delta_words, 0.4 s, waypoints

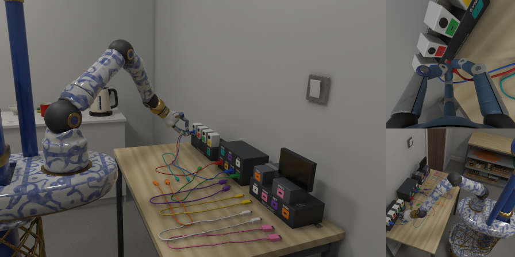R -15 443 1492, 69 67 26, -63 74 -24, 4, tips 0 -5 143, 12 2 145, -12 2 145. Base. Camera 547, 1 27 96, 100 -4 0

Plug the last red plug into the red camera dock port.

R right 21 down 8 away 10 cw 1 close 4t500504497i483495491m517495491 B500500500
